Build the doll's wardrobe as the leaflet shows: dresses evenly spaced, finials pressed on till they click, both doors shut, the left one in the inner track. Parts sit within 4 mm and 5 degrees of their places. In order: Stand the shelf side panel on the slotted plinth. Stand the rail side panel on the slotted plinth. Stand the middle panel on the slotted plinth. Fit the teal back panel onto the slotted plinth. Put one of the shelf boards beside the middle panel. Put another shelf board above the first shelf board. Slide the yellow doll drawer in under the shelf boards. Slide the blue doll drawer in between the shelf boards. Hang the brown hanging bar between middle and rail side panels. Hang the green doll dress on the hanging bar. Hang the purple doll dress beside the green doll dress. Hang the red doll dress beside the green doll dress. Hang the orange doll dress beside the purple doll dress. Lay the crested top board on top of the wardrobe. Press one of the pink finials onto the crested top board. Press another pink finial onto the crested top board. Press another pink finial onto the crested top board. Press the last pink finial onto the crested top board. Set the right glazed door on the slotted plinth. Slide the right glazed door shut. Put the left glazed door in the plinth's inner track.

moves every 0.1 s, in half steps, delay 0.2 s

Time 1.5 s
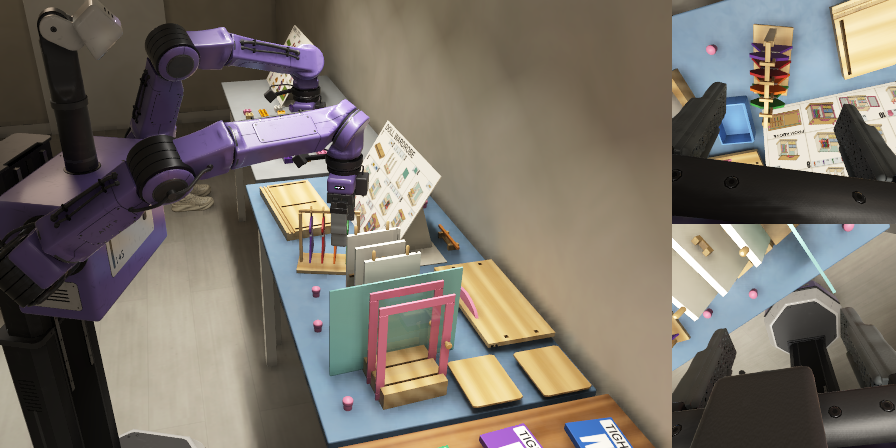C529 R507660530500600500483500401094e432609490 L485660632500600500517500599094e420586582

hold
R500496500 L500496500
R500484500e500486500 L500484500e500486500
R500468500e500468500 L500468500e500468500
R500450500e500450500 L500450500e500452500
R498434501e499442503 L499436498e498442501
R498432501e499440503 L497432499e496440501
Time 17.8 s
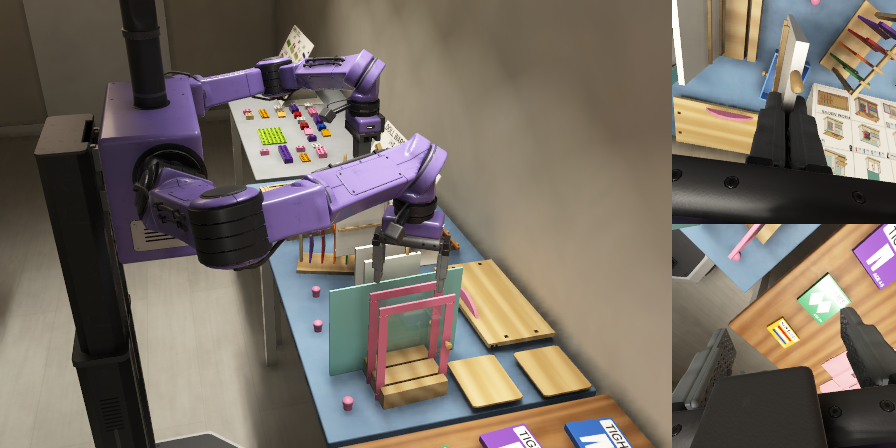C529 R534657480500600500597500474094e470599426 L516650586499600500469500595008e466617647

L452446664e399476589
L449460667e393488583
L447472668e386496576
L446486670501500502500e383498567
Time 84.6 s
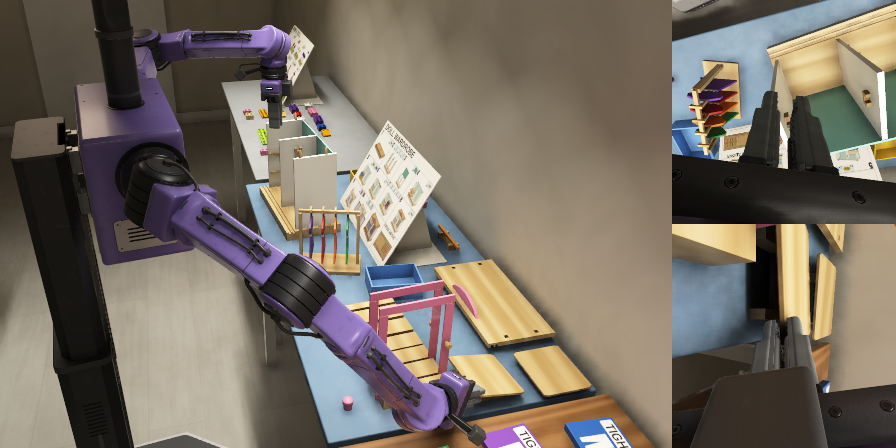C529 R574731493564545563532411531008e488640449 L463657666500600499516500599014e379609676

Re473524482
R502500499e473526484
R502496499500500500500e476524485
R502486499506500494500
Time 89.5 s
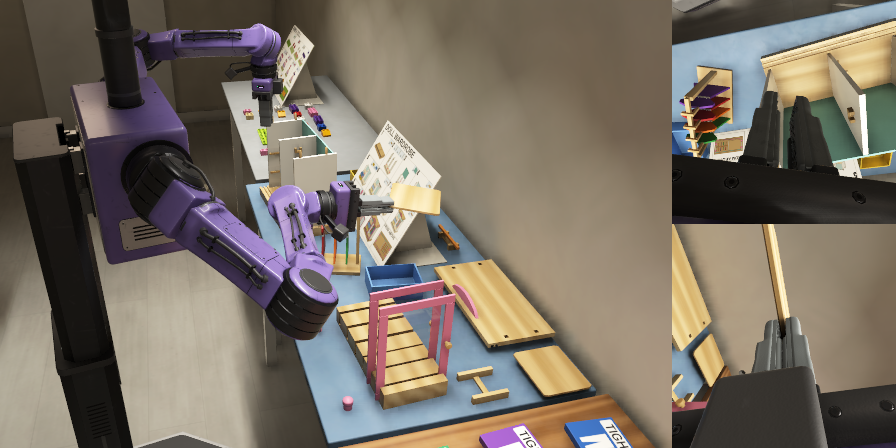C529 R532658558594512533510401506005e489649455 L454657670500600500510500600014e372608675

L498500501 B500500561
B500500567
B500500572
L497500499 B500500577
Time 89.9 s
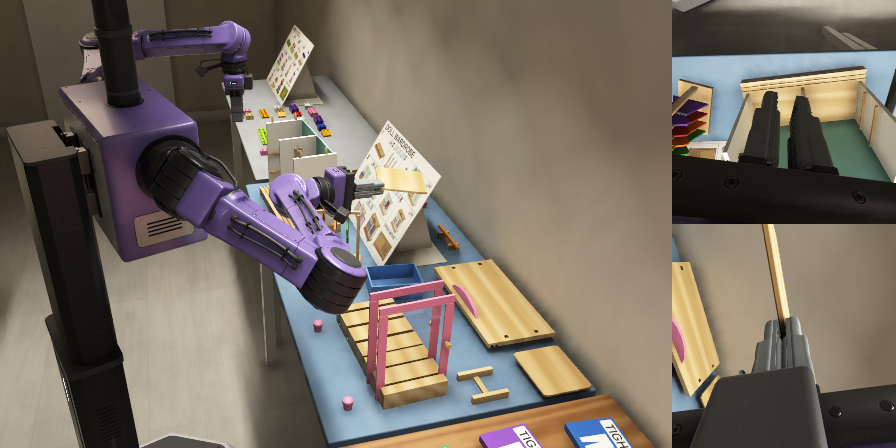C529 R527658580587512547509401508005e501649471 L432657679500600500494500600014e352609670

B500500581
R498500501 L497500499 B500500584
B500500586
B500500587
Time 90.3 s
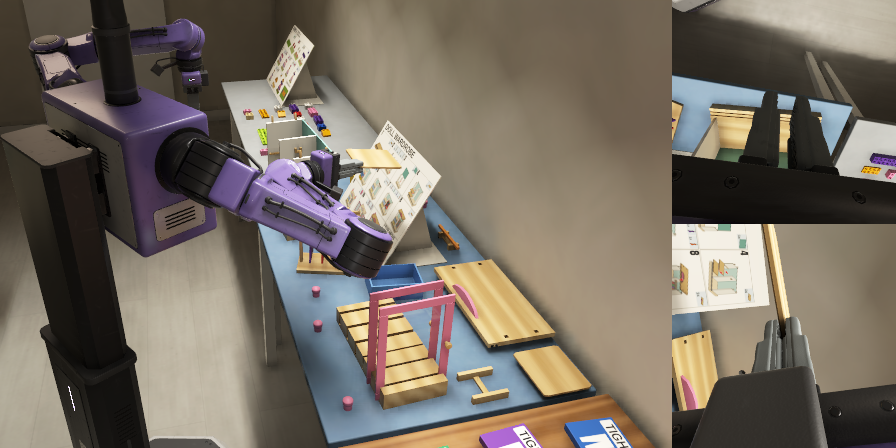C529 R515658609575512565507401510005e514649496 L401657684501600500472500596014e325609658

R500498500 B500500588
R500498500 B500500587
B500500585
B500500583
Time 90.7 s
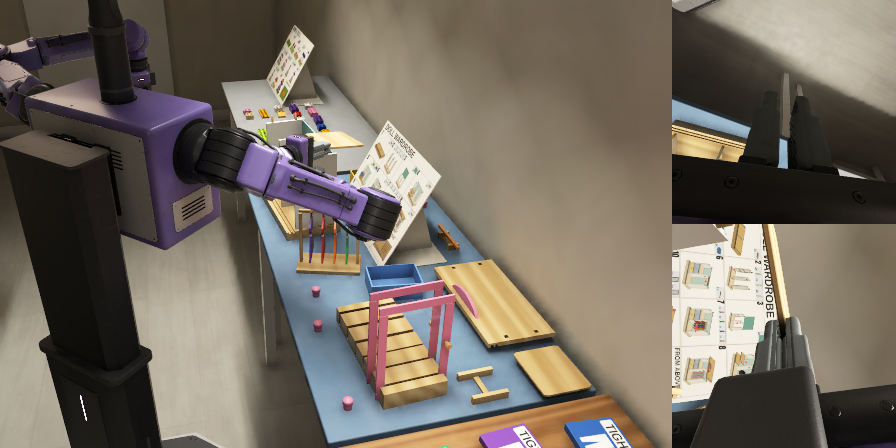C529 R494658637556512582504401511005e521649528 L365657682501600500449501586014e298609638

B500500580
B500500575
B500500569
B500500564
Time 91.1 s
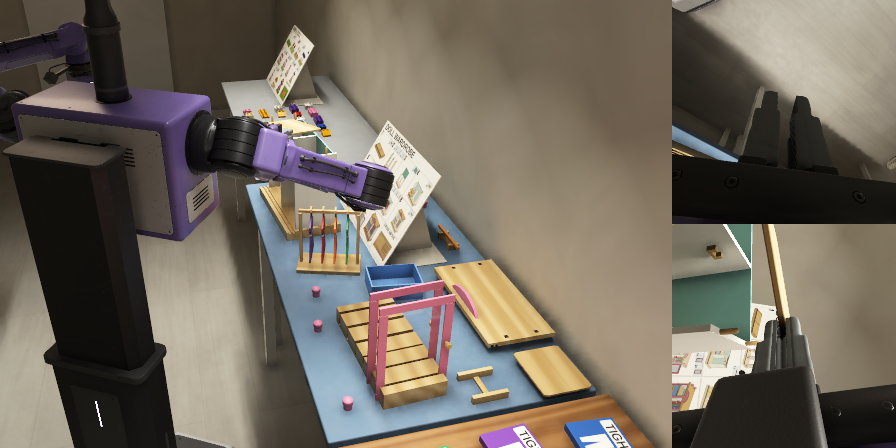C529 R469658659536512593502401512005e520649559 L332657671501600500430501572014e277609613

L502498499 B500500558
R502500499 B500500551
B500500543
R504500499 B500500535
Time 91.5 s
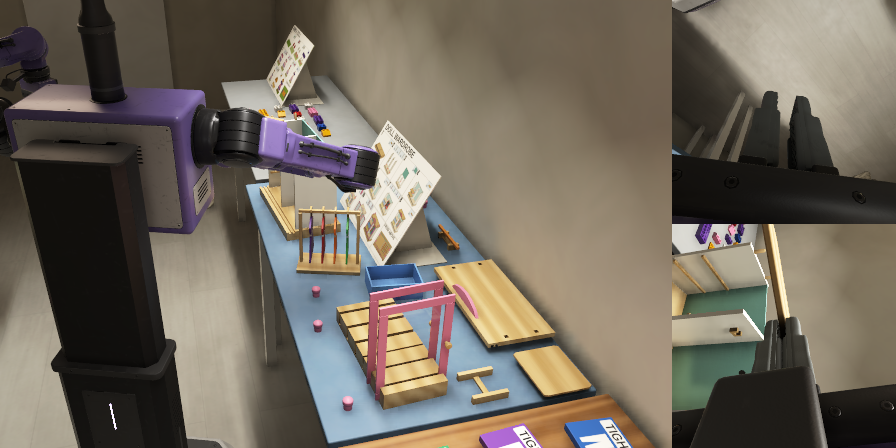C529 R446658670518511598499401512005e515649582 L310657658501600500419501558014e266609590

L503500501 B500500526
B500500517
R504500499 L503500503 B500500508
B504500496
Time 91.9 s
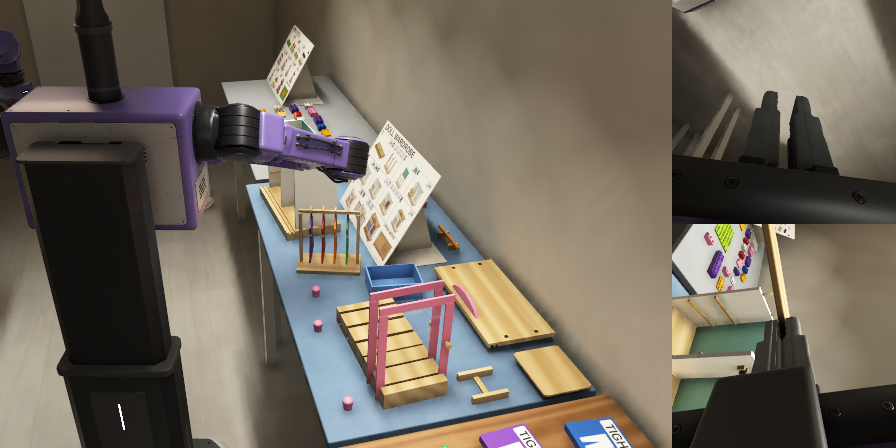C529 R434658675509511599498401512005e510649595 L299657650501600500414501550014e261609576

B515500479
R503500501 L503500503 B530499459
R505504509 B542498443
R506508513 L507504515 B548497434
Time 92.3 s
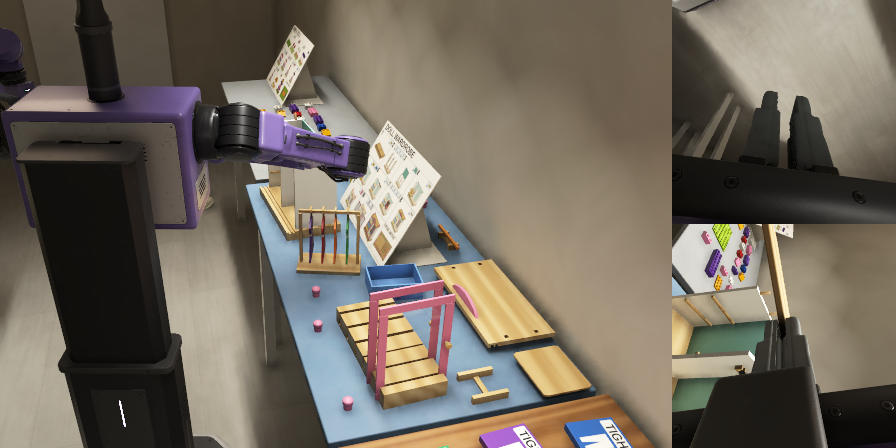C529 R438657676512511599498401511005e510649596 L302656655501600501415500552014e262609580

R507506508 L508502510 B549497434
B545498440
B536499453
R497494491 B523499469
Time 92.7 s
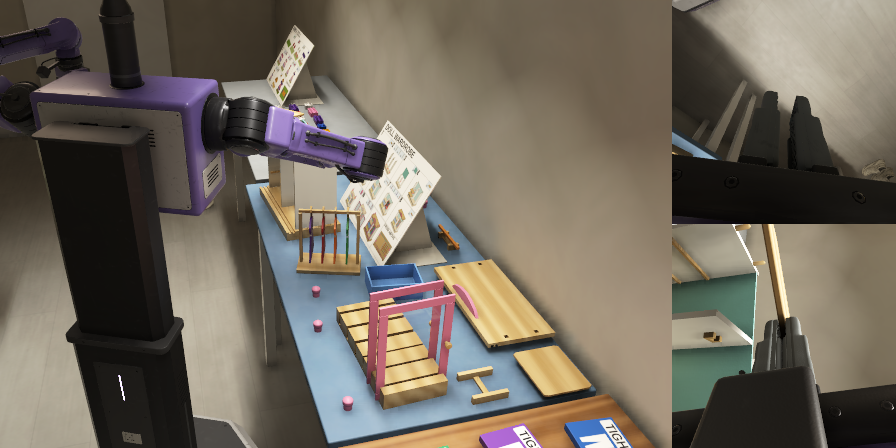C529 R464659687529512595501401512005e520648593 L327657692501600500426501567014e272608621

R494494494 L493498492
hold
R494494494
hold
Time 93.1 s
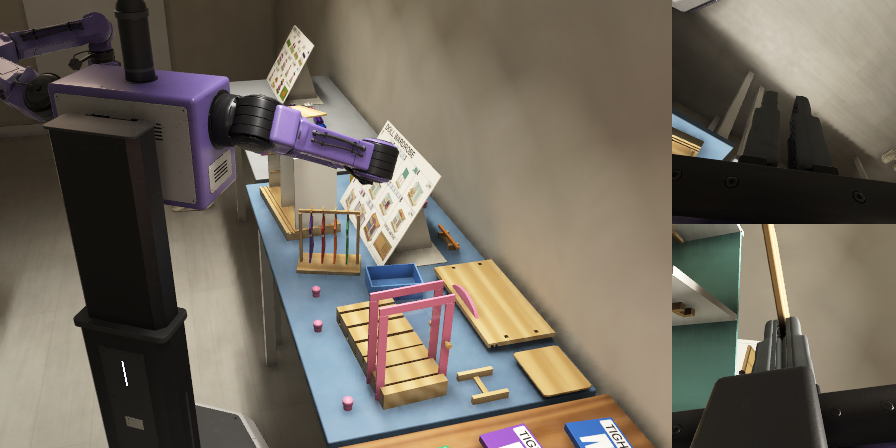C529 R476659689537512592502401512005e525648590 L340657704500600499431501573014e281608643

hold
hold
hold
hold
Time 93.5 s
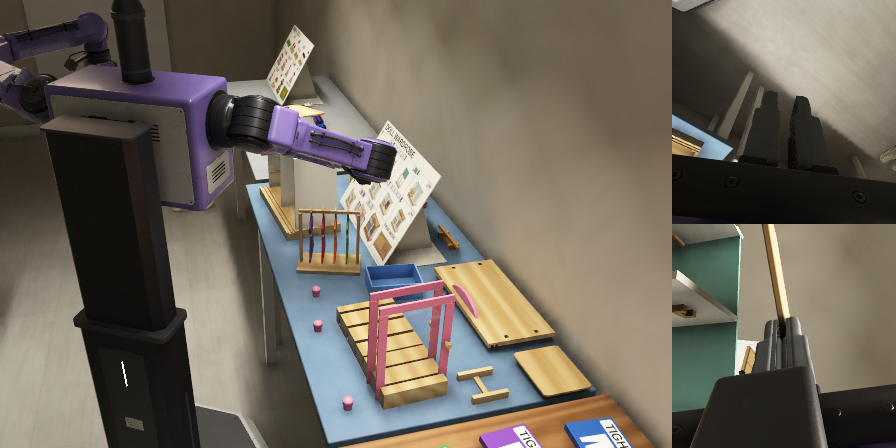C529 R474658688536512592502401512005e524649591 L338657703501600500431500572014e280608642

hold
hold
hold
R484504501502504499500
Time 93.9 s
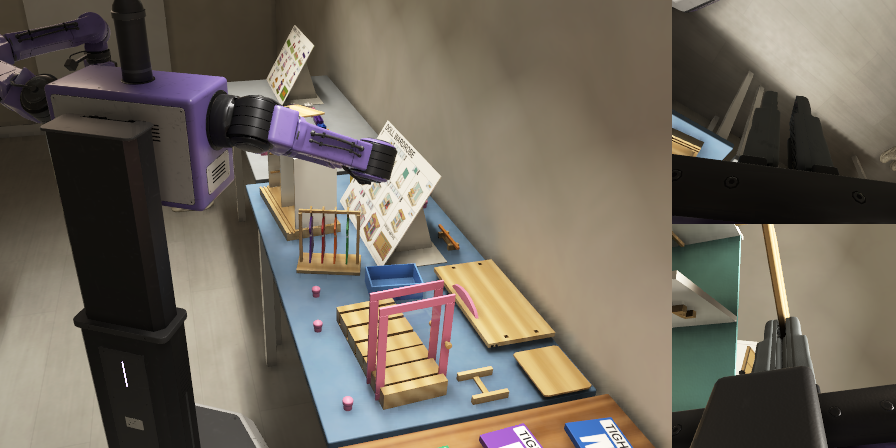C529 R474658688536511592502401512005e524649591 L338657702501600500431500572014e280608642

R461508503504508499500
R423518503506516498500
R390526505508522497500
R363538506508524497500e363598607
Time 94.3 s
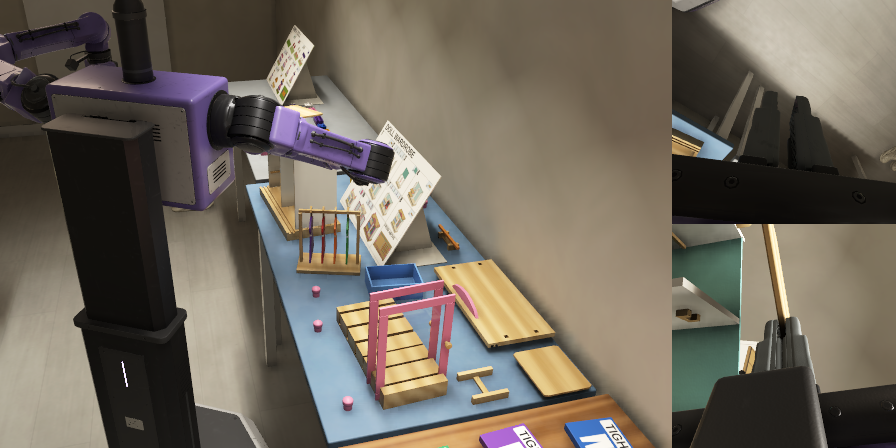C529 R471659688538510592502401511005e523650593 L338657703501600500431500572014e280608642

R348548507508524497500e338602595
R344564508508522499500e328596571
R351578510508518499500
R366600516506514500500
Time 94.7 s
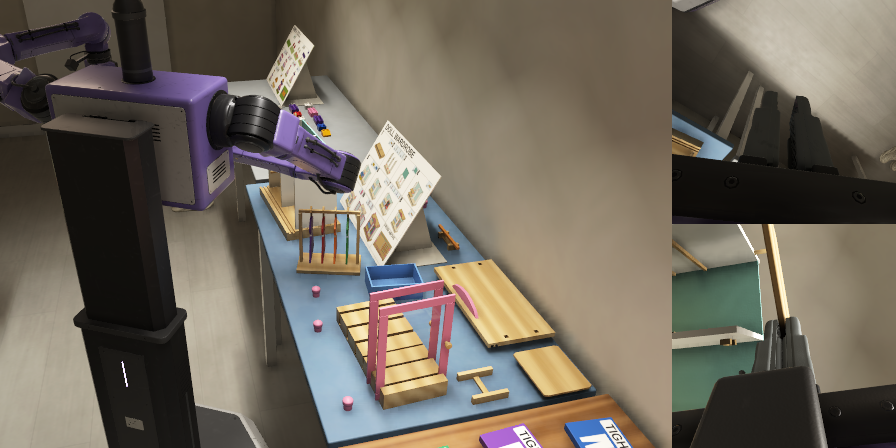C529 R452665689550506586501400507005e505664609 L338657703501600500431500572014e280608642

R387620521504510499500
R413640519502506499500
R439654512502506499500e405518505
R465662495502506499500e419520491
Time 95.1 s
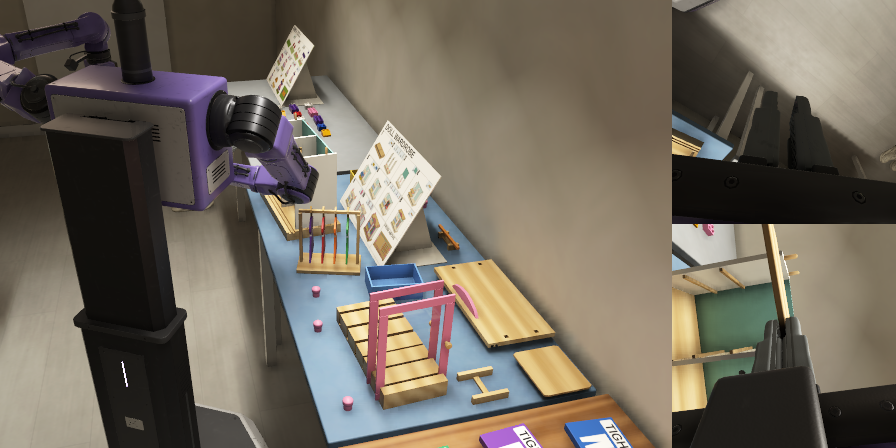C529 R431681692558503581501400503005e479674616 L338657703501600500431500572014e280608642

R487658479504508501500e428522480
R507636472504508499500e448520477
R523608473503508501500
R535572486
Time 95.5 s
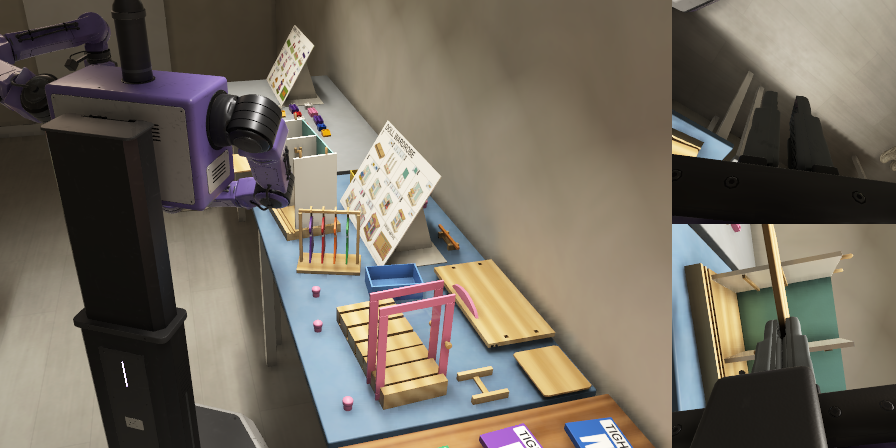C529 R425705691561501579500400501005e465677615 L338657703501600500431500572014e280608642

R544542498
R535520505500502500500
hold
hold
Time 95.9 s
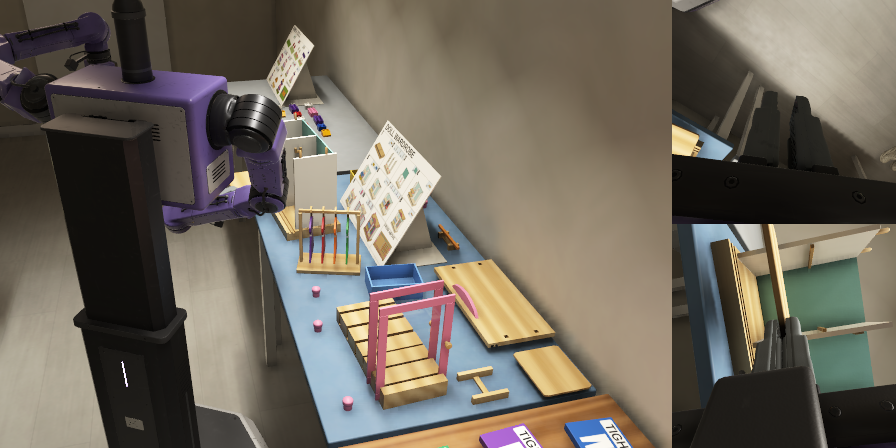C529 R430717689563501577501400501005e462679613 L338657703501600500431500572014e280608642

hold
hold
hold
R504500501501504497500
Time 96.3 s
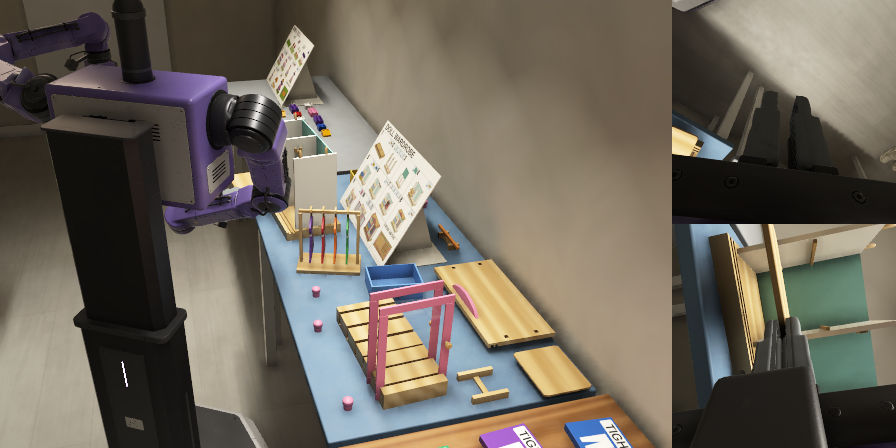C529 R432717689564501577500400501005e463679613 L338657703501600500431500572014e280608642

R507498502503508497500
R516498505
R523500507
R534500512
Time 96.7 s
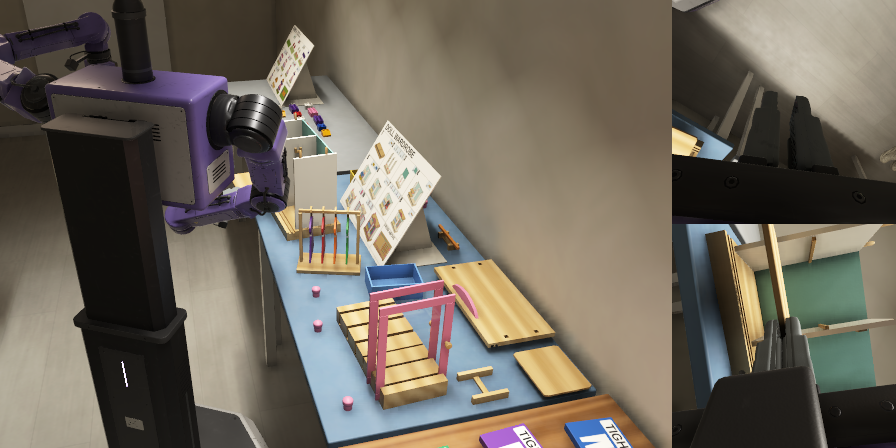C529 R432717690566499575499400500005e462679613 L338657703501600500431500572014e280608642

R538500513
R543500515
R549500515
R555500519
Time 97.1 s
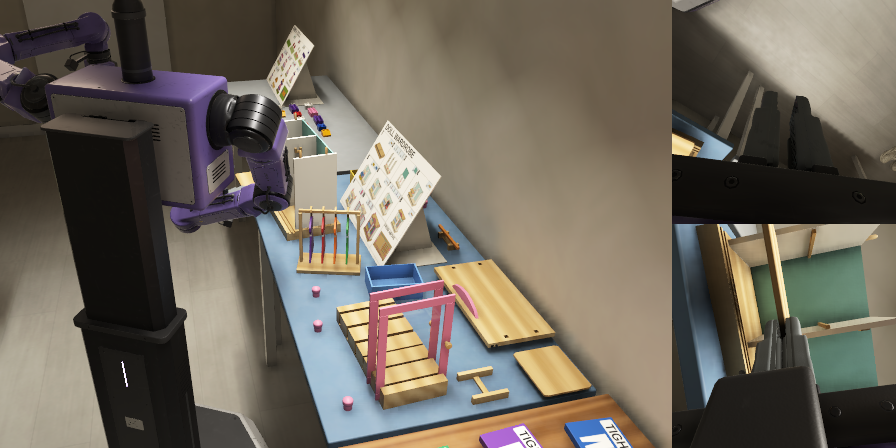C529 R437717691567499575499400499005e464678614 L338657703501600500431500572014e280608642

R565500523e544494498
R570500525
R573500524
R568500521
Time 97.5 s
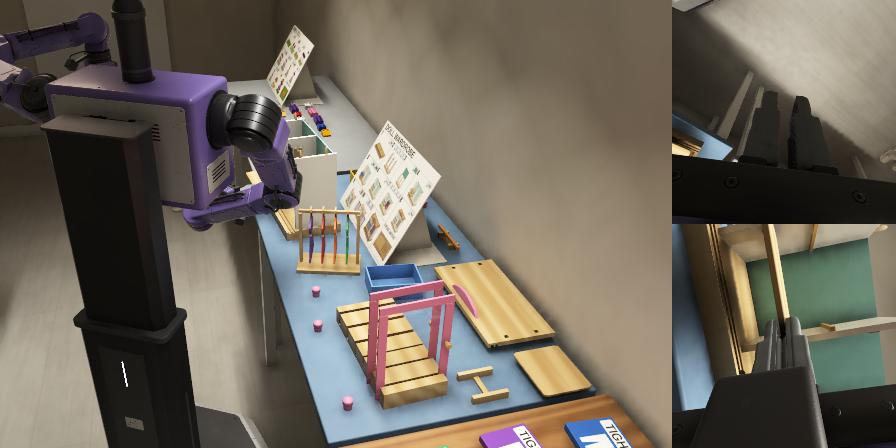C529 R446717695567499575499400499005e470677614 L338657703501600500431500572014e280608642

R560500520
R539502514
R522506508
hold
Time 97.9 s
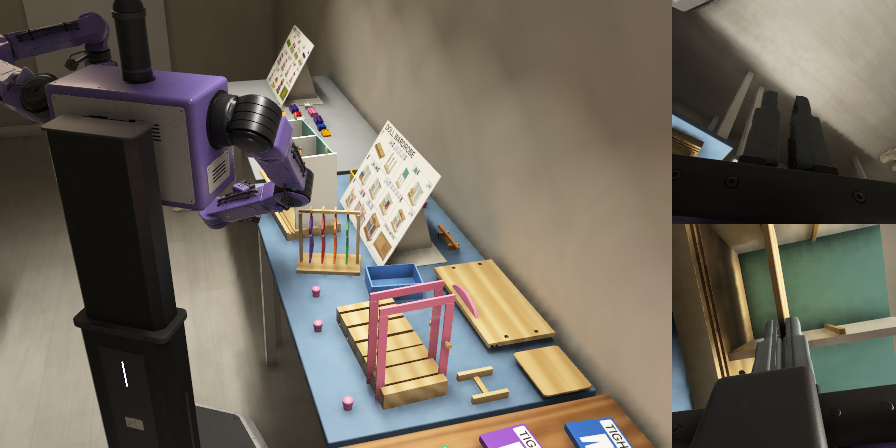C529 R456718698567499575499400499005e477676614 L338657703501600500431500572014e280608642

hold
hold
R500502500500500500511
hold
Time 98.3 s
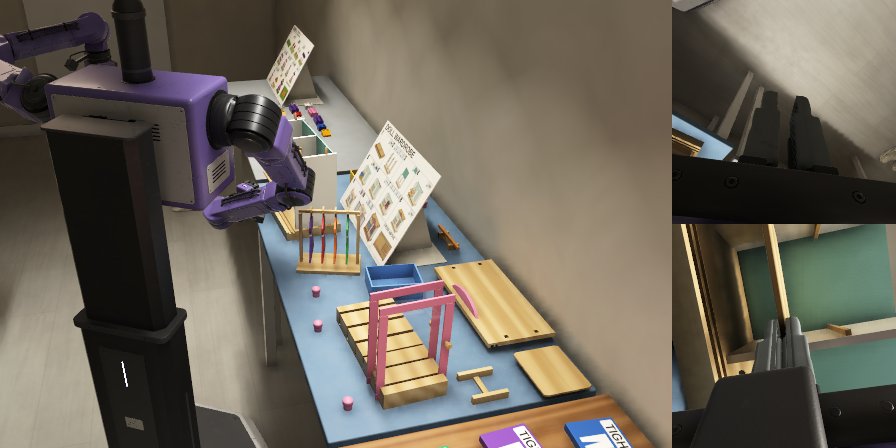C529 R458718699567499575499400499005e478675614 L338657703501600500431500572014e280608642

hold
hold
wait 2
R489498487
R477498476
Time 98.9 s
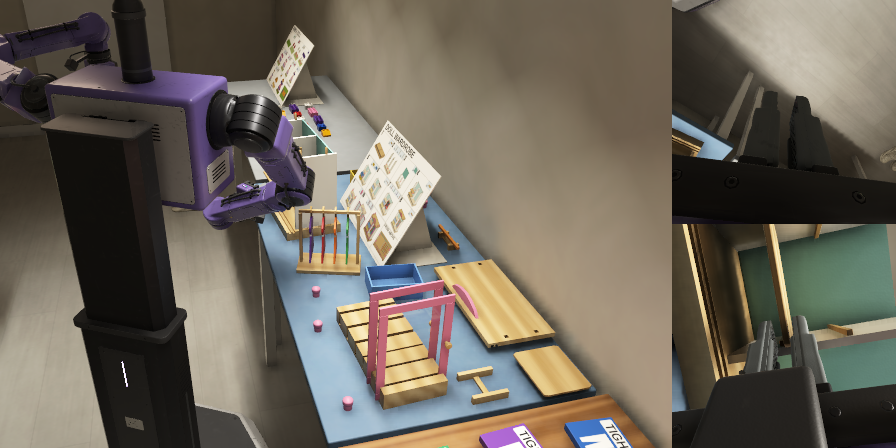C529 R458718699567499575499400499016e478676614 L338657703501600500431500572014e280608642

R467498471
R461498477
R460494507
R462490543498498501500
